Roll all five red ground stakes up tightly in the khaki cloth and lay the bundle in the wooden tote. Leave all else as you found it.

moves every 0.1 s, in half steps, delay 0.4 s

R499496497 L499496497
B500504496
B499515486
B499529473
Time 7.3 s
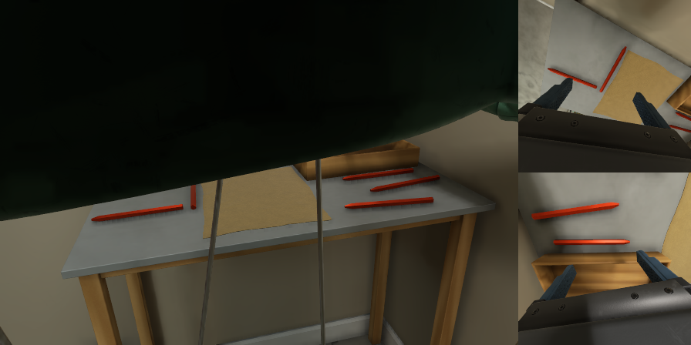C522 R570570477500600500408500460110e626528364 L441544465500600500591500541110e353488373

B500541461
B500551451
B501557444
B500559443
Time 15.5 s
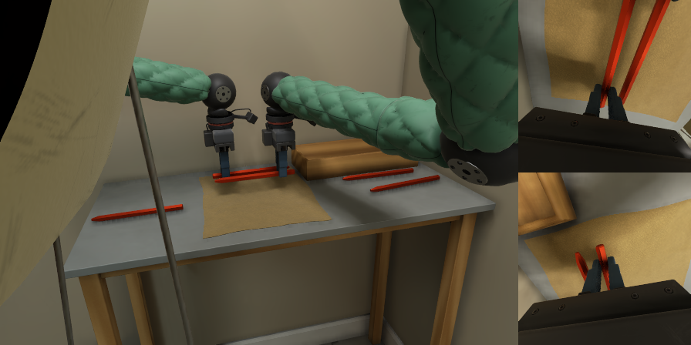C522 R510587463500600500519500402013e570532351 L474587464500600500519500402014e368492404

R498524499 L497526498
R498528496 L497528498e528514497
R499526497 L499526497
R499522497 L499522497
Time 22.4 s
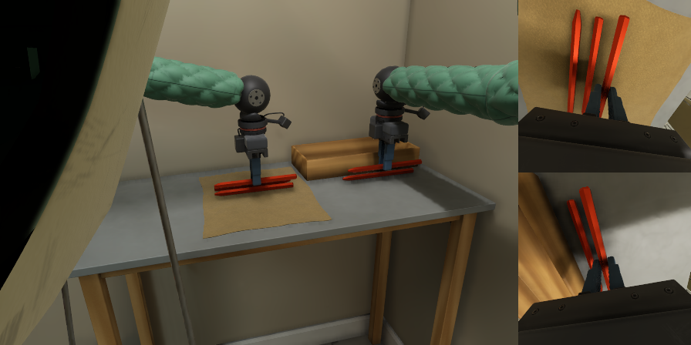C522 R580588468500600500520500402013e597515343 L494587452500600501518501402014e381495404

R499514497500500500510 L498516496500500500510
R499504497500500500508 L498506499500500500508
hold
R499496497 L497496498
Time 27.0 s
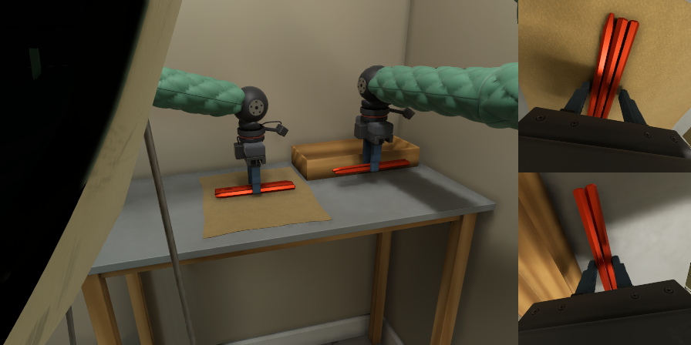C522 R567586465500600500522500402028e596516342 L492593460500600500518500402054e386497403

R389494483500496500500 L404488559e467490503
R392496487 L412496555e477494499
R390496490500496500500 L421502549e487496498
R390500493500496500500 L437506538e497500498
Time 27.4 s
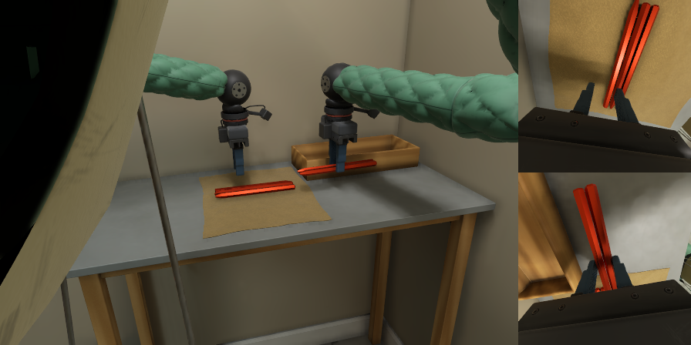C522 R543583460500600500524500403028e591522341 L480585468500600500518500402032e377491406

R395502496500496500500 L451506528
R400502499500496500500 L466504519
R417500503 L484500506
R431502503500498500500
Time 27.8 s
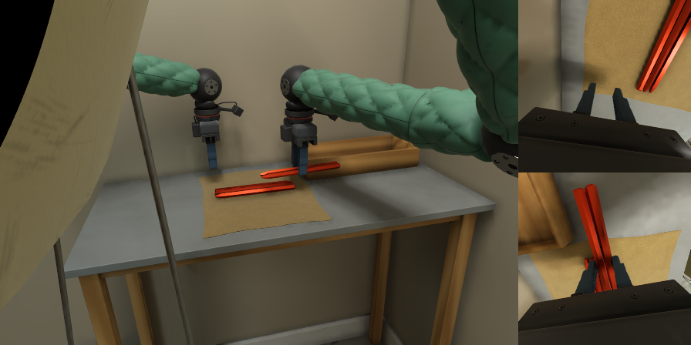C522 R516584458500600500527500404028e578530347 L460585481500600500518500402032e366488406

R448500502 L499496497
R463498502
R481498500
R492498497
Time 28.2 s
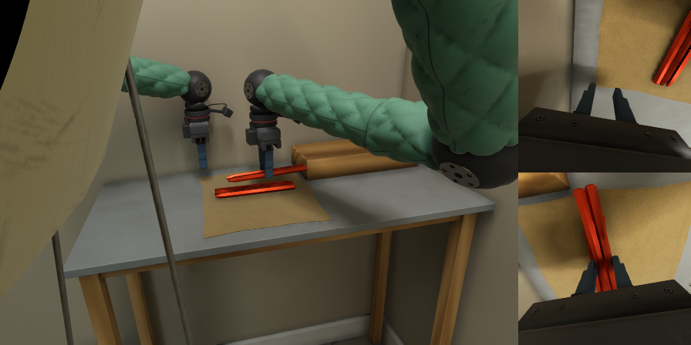C522 R499585459500600500529500404028e569533351 L456586484500600500518500402032e365488406

hold
hold
hold
hold
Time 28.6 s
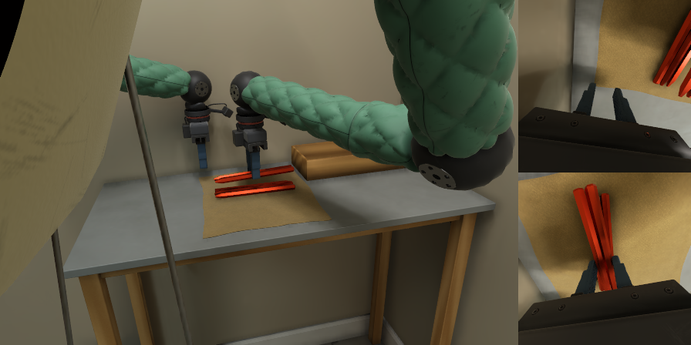C522 R492585459500600500529500404028e564535354 L456586484500600500518500402032e365488406

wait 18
R499516497
R499536497
R498534496
R498518499502498501510
R498506499502498501508
hold
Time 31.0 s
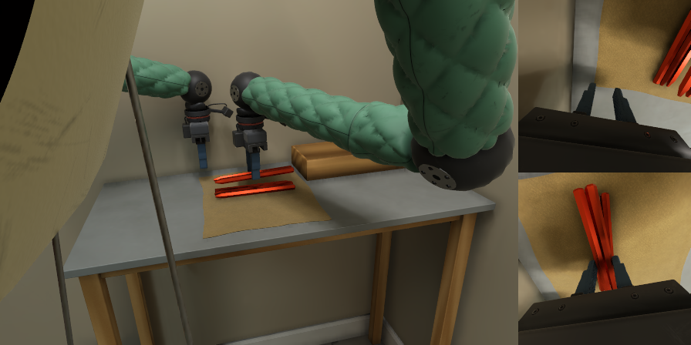C522 R492587459500600500529500404028e563535354 L456586484500600500518500402032e365488406

hold
R498492499
R498476499
R501460503 L501496498
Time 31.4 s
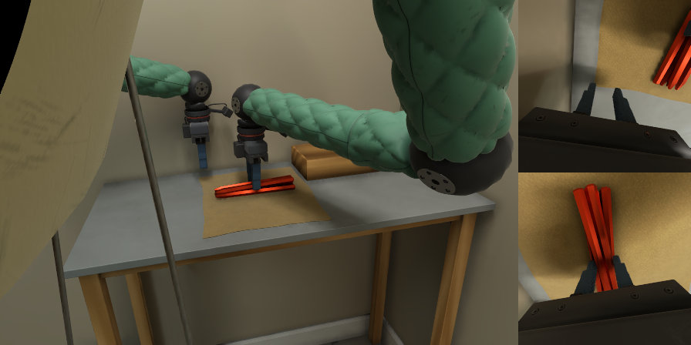C522 R492593459500600500530500405038e563536353 L456586484500600500518500402032e365488406

R510460525500504500500e483492530 L511494502
R521470552500506500495 L523492505
R529482573498508499500 L533496507
R536488591500508500500 L535502508
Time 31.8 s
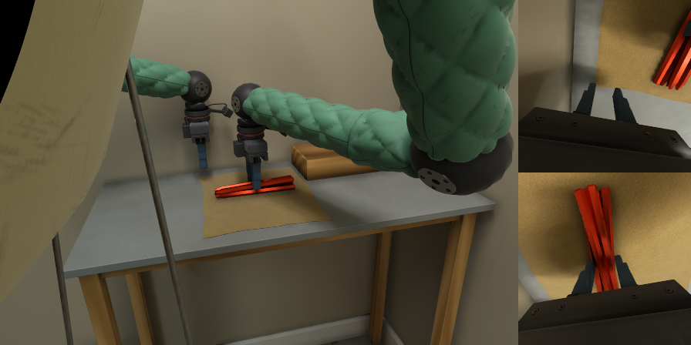C522 R492591459500600500530500405036e563536353 L456586484500600500518500402032e365488406

R535496589501508498500 L529504507
R531500580501508498500 L517502504
R526502567503506499500 L508498498
R523504553503504499500
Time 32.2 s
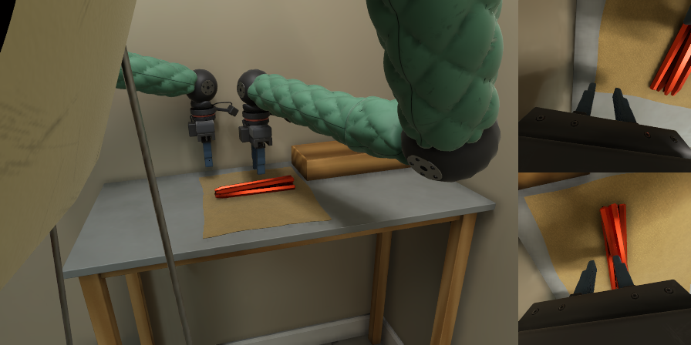C522 R498585473500600500525500403031e560531364 L462586486500600500518500402032e373489407

R515504539501504498500
R509502527
R504500512
hold
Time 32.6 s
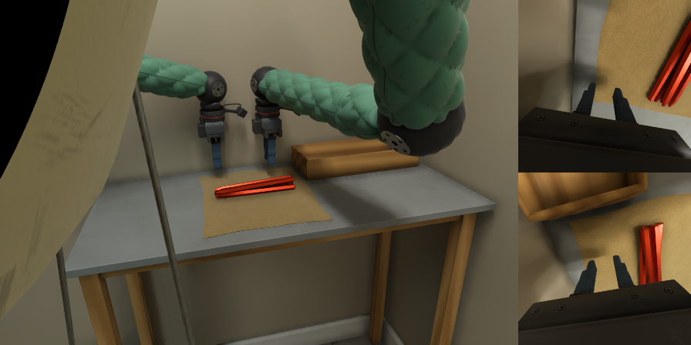C522 R505586490500600500521500402031e555527373 L466587487500600500518500402032e376489407

hold
hold
hold
hold
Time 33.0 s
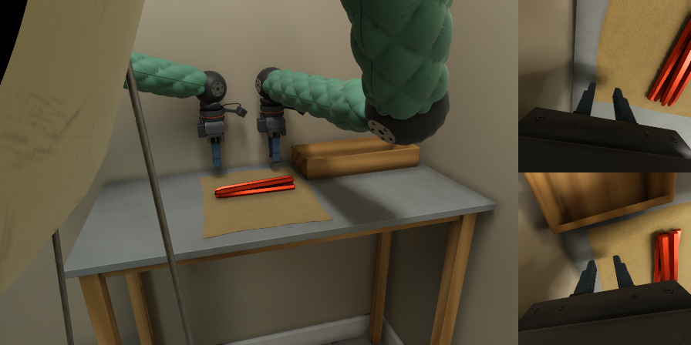C522 R507587495500600500519500402031e553525376 L465587487500600500518500402032e376489407

hold
L497496498
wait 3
R498512499 L498512496
R498528499 L498530496
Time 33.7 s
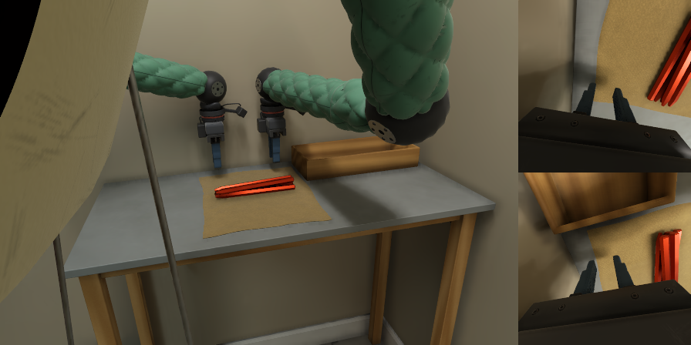C522 R507587495500600500519500402031e553525376 L465587487500600500518500402032e376489407

R498536496 L499538497
R499534497 L498534499e546516492
R499528497 L499524497e542512494
R498516496 L499516497e539512492
R498504496 L498506496e535510494
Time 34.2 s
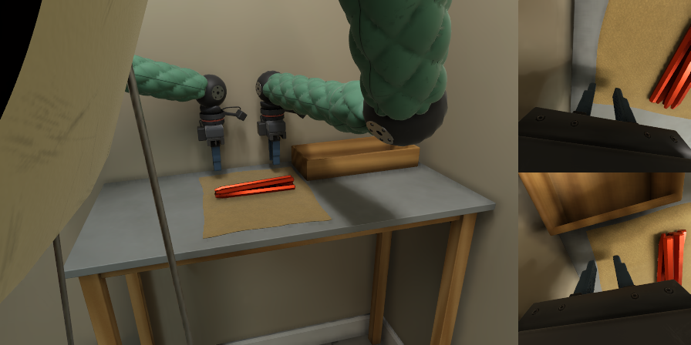C522 R507592495500600500519500402031e552526376 L465592487500600500518500402032e378492405

R498504496500502500492 L498500496501500498494e528506497
L498500496
R499504494500500500490 L498500496500500500490
R500504493500500500494 L498500492500500500490
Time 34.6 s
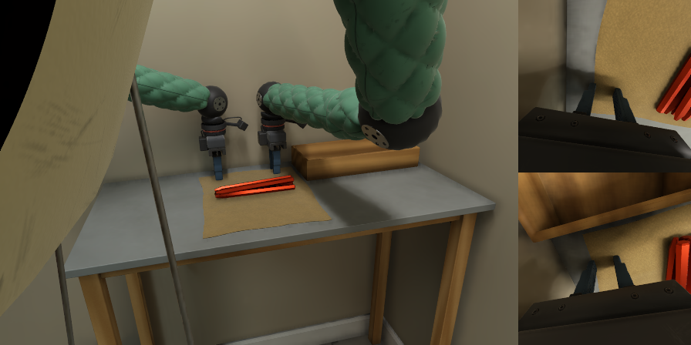C522 R507597495500600500519500402031e551527376 L465597487500600500518500402032e380493405

R501504491500500500490 L499500490500500500490
R500504488 L499500490
R502504487498500499494 L499500490500500500494
R502504487498500499494 L499500487500500500494
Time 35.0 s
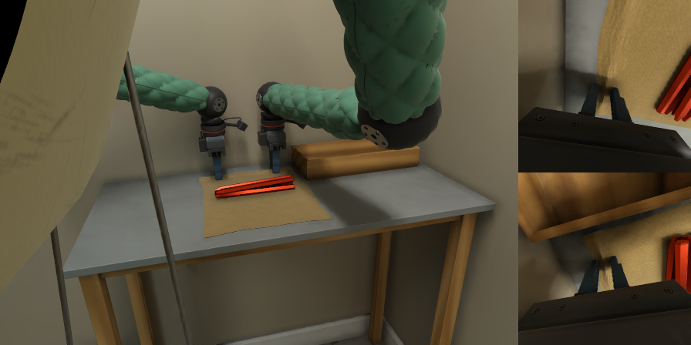C522 R507597495500600501519501402018e551527375 L466597487500600500518500402017e380493405

R502504487 L499500487500500500495
R502504487 L500500488
R502504489 L500500488
R501504491
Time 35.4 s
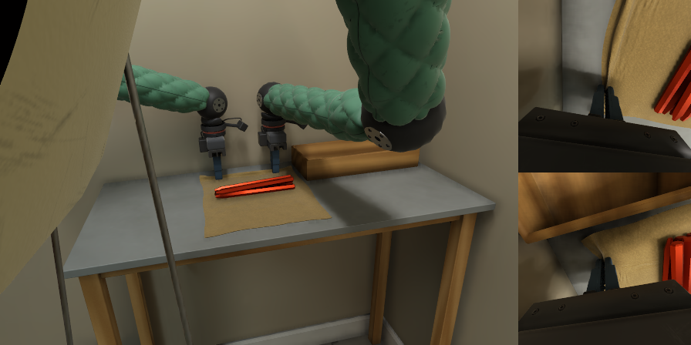C522 R507597493500600500519500402003e552528374 L466597485500600501518501402004e379494404

R500504493500500500495
hold
hold
R502498494 L499496494
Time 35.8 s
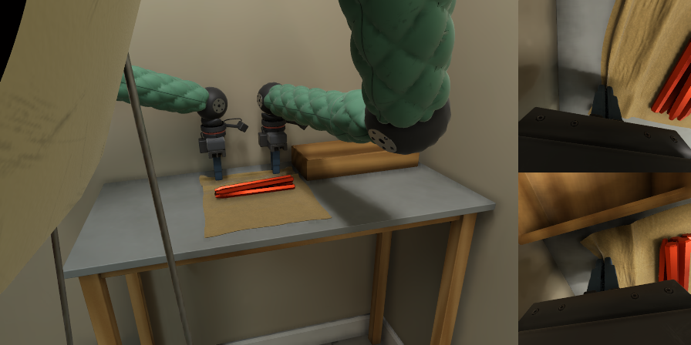C522 R508597492500600501519501402003e553528373 L466597484500600501518501402002e378494404

R500492493 L500490493
R500484493 L501480491
R501474491 L499472490
R502470487 L499470487
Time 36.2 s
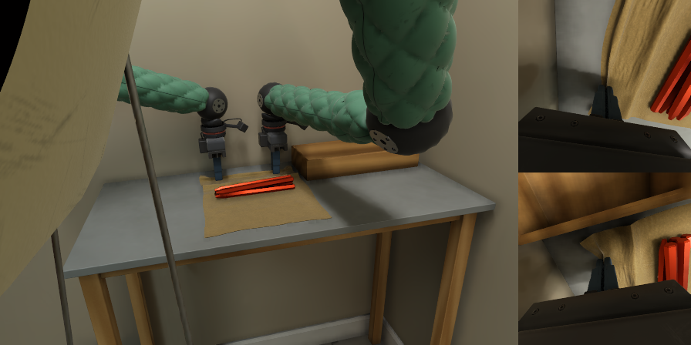C522 R508597492500600501519501402002e553528372 L466597484500600501518501402002e378494404

R500470486 L500470486
R502464482502500501500 L500464481502500501500
R504458476 L502458475503500502500
R506452466506500502500 L506450466506500502500e484484506
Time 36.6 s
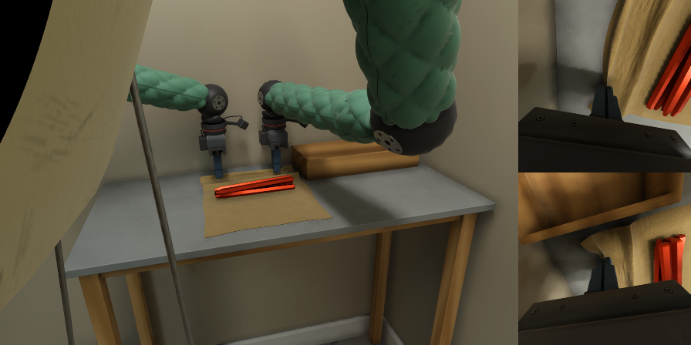C522 R508594490500600501519501402002e555528371 L466594482500600501518501402002e374492405

R507448457509500501500 L509450453509500501500e478480507
R510454444511500502500 L509456442512500503500
R509466439515500503500e538512446 L510466437515500503500
R511480436519500503500e539516432 L510482433517500504500
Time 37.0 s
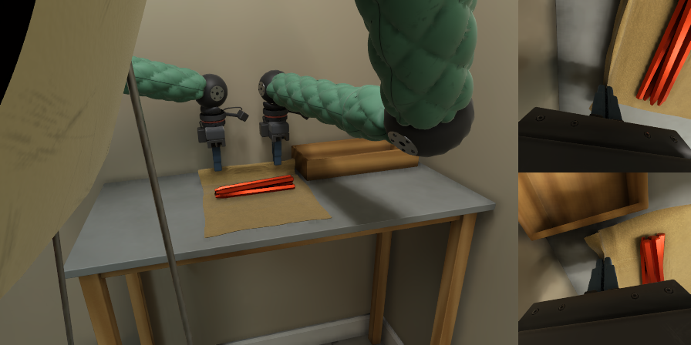C522 R509587487500600502519502402002e559528369 L467587479499600502518502402002e370490406

R514492435523500505500 L511492431521500504500
R513506437527500506500 L513504432523500505500
R510516440532500506500 L510514437524500504500
R508526448533500507500 L508526443527500506500
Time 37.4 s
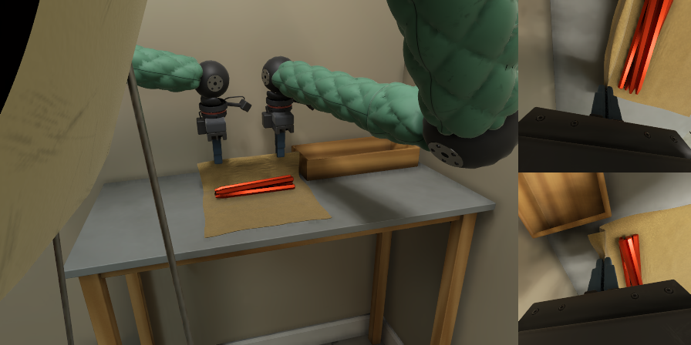C522 R511578474498599513518513403002e573530352 L469578466498599514518514403002e360486406

R506530458532500506500 L507530452529500507500
R504534469527500506500 L507532464529500507500e526524493
R503536478524500504500 L502532475527500506500e526522493
R500532488519500503500 L500530486521500504500e524522492
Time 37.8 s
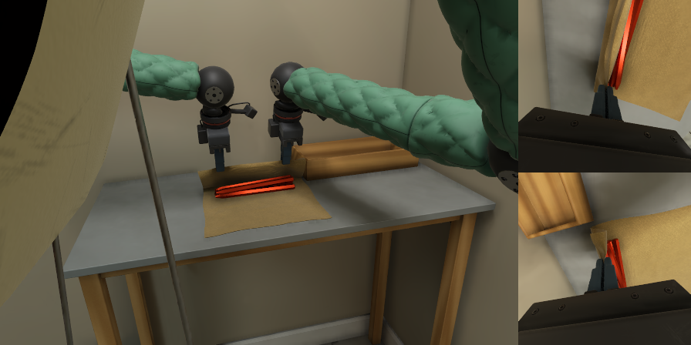C522 R514580461494594534517534408002e583532331 L472580451495595531518531407002e358489404

R499530494515500503500 L499528490517500504500e523522491
R498522499509500501500 L499522494513500502500e519518493
R498514499504500501514 L498514499507500500514
R498506499 L498506499
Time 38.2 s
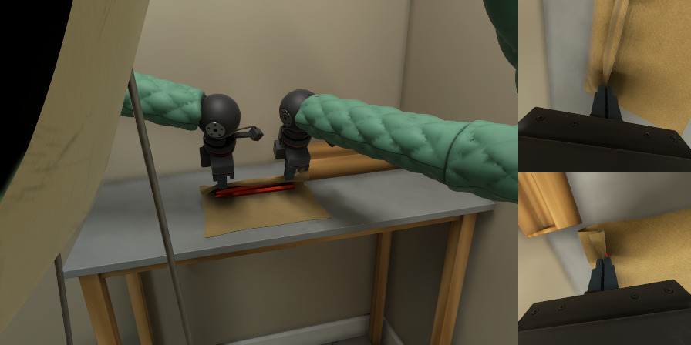C522 R515587455491586549516550415002e585534320 L473586445491587548516549414002e361493403

L498500496502500501500
hold
hold
R501494491 L500494493
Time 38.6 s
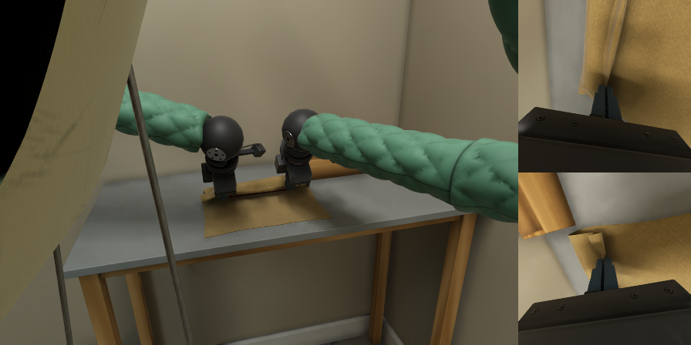C522 R515593455489582556515557419008e584536315 L473592444490582556515557419010e364497401

R501494484e500502493 L501494484
R503490473e504502486 L503490473
R505486467 L504486469498500499500
R505478470492500497500 L504482472492500497500
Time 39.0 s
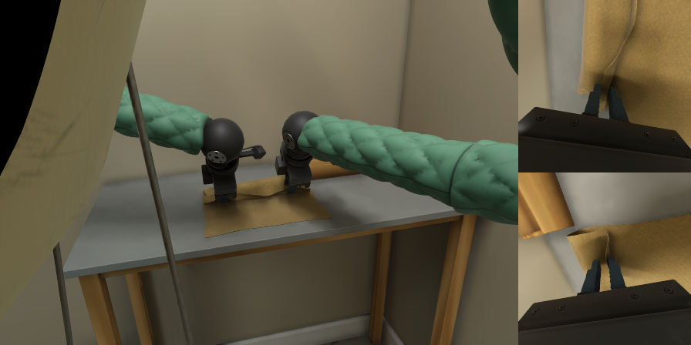C522 R515593455489582556515557419016e584536314 L473592444489582557515558420016e364497401

R504474472481500497516 L505478474482500495516
R506474458468500494500 L505478463468500494500
R510476440459500490500 L508480443458500492500e490496501
R513484425453500491500 L513488432453500491500
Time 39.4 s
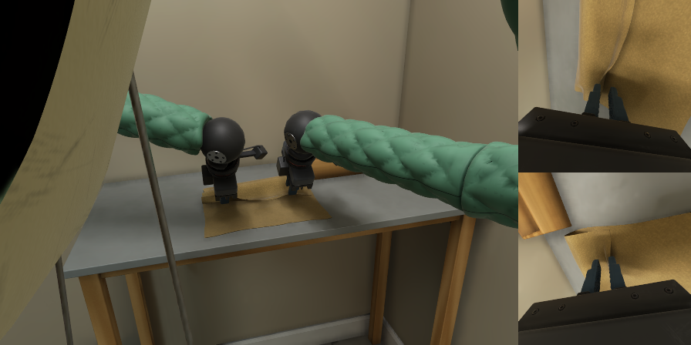C522 R516591449490583555516556419016e587535311 L474590438490583556515556419016e363497401

R515494422455500492500 L514494431456500490500
R511500431462500492500 L512500438462500492500
R509502442467500493500e495498518 L508502448468500494500
R507504457474500495500e490502515 L505504463474500495500
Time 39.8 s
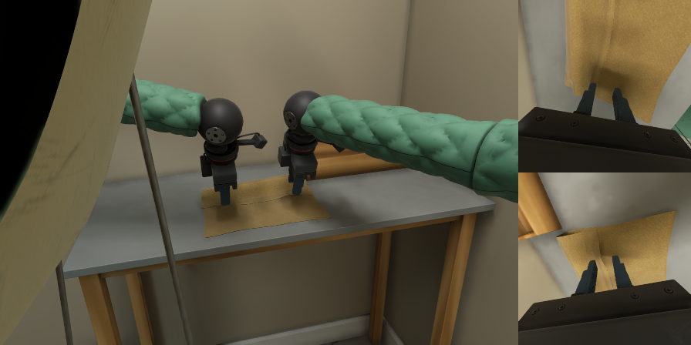C522 R518586439494594533518533407032e592529316 L476586429494594532517533407032e359497401

R502502471482500498500 L502502475483500496500
R501500484489500498500 L500500486492500497500
hold
hold
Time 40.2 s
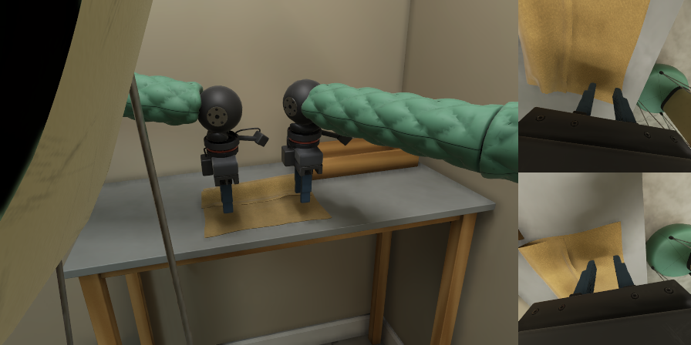C522 R521587425499600506519506402032e593527318 L479587417499600506518506402032e358500398

hold
hold
R499498497 L499498497
hold
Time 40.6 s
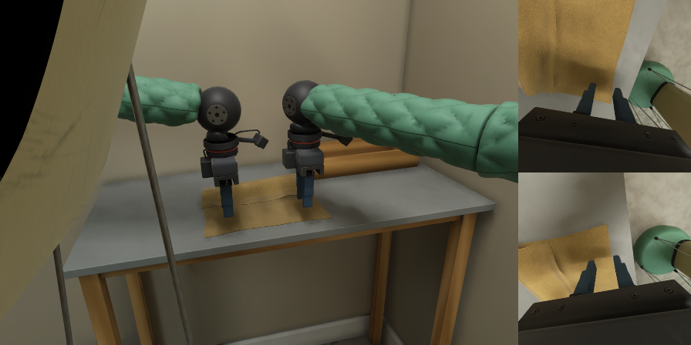C522 R521587423500600500519500402032e593527319 L479587415500600500518500402032e358501397

L499498497
R498498499
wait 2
R497512505 L499514502
R495528511 L498530503
R496536509 L497536501
R499534502 L497532501
R498526496 L498526499
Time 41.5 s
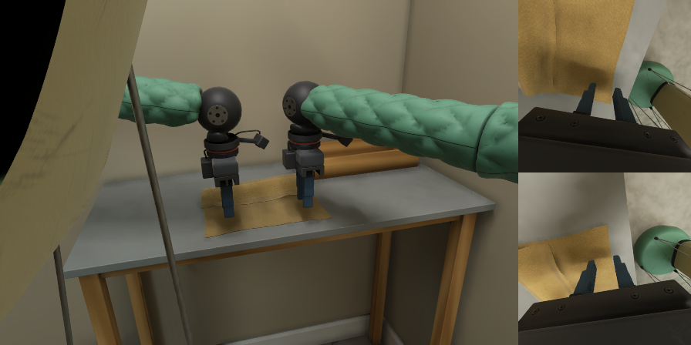C522 R521588423500600500519500402032e593527319 L479587414500600500518500402032e358501397

R498518496 L498518496e514506500
L498508496
R497504498500500500490 L497504498500500500491
L497504501
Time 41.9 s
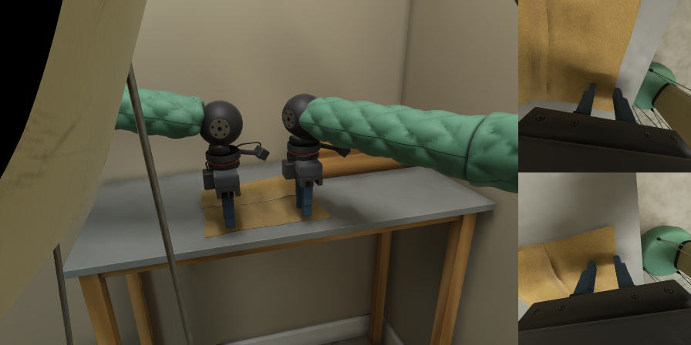C522 R521595425500600500519500402032e591529320 L479595415500600500518500402032e359505395

R497504501500500500490 L496504502500500500490
R498504503500500500497 L497504505500498500495
R497504505500500500490 L496504507500498500490
R497504505 L496504507502500501500
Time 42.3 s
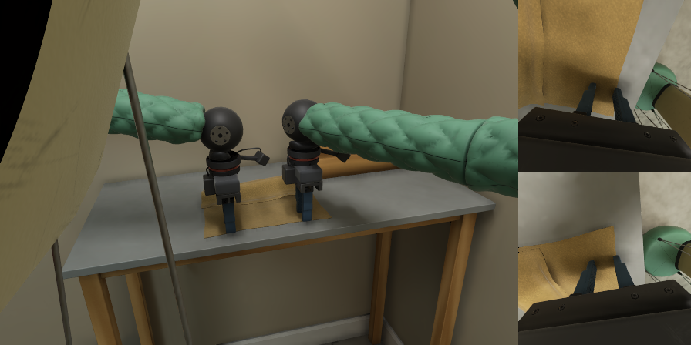C522 R521597425500600500519500402023e590530320 L479597415500600500518500402026e360505395

R498504506501500498494 L496504507502500501494
R498504506503500499494 L496504507500500500494
R498504506 L495504508500500500495
R497504508500500500500 L495504508
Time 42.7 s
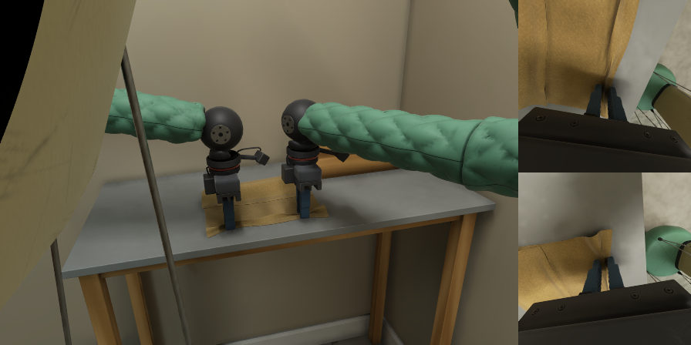C522 R520597426500600500519500402012e589530321 L479597416500600500519500402012e360505395

R497504508 L494504506
hold
hold
hold
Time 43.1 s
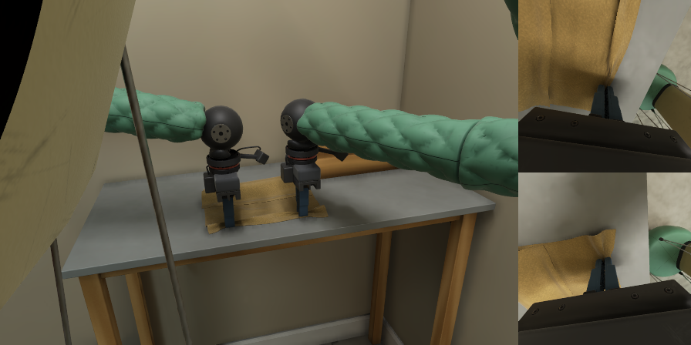C522 R520597427500600500519500402003e589530322 L479597418500600500519500402003e360505396

hold
hold
hold
R498500499 L497498501
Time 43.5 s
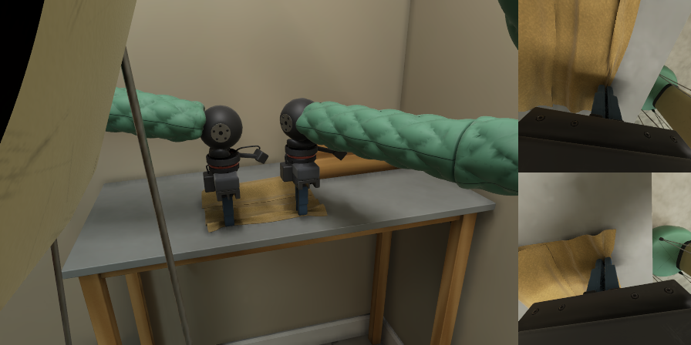C522 R520597428500600500519500402003e588531323 L479597419500600500519500402002e360504396

R499494502 L496492502
R498484503500500500495 L496484502
R498474503 L495474504
R496468507 L496468507
R495466511e491502518 L495466511
R495460518e488502526 L494458520
R493452526e488498533 L493450529
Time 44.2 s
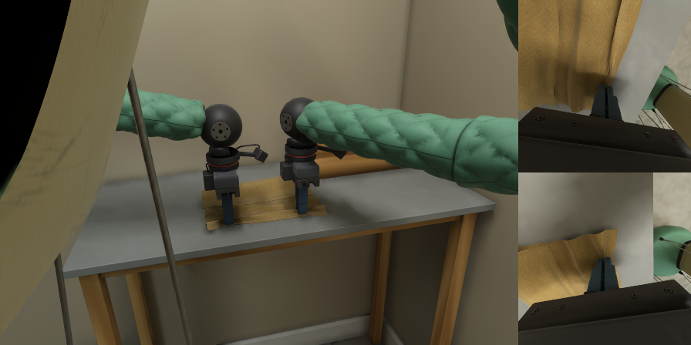C522 R520595429500600500519500402002e589530324 L478596420500600500519500402002e359503396

R490442537e485496545 L491442539
R488440547e480496553 L488440547
R486442558e473498564 L486440558
R484452561 L484450561
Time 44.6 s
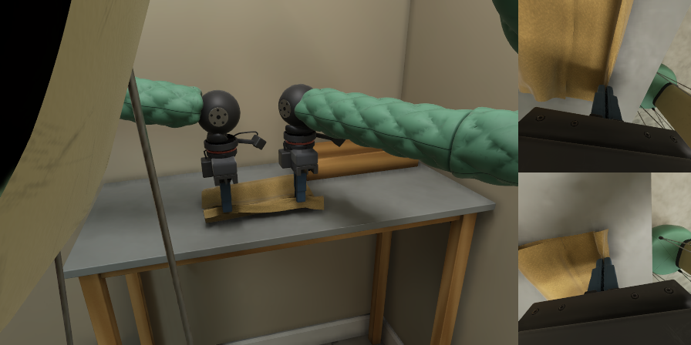C522 R519589432500600500519500402001e588530326 L478589423500600500519500402002e358500398

R484460568 L484458568
R484470573 L484466573e514470519
R483482575 L483478575
R483490577503500499500 L482486579
